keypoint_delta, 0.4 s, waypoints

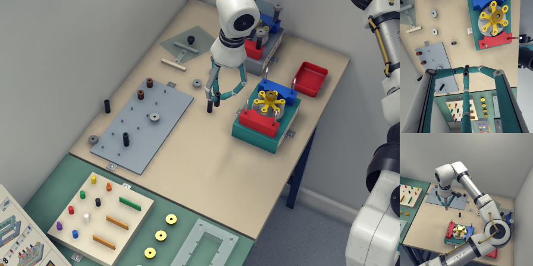R 92 1267 1083, -9 100 3, 33 6 -94, 9, tips 0 -11 198, 9 5 199, -10 6 199. Base. Camera 1439, 3 80 60, 100 -4 0

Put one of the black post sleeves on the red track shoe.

R576479517511501489505499506t500509497i485494495m516490493 B500500500
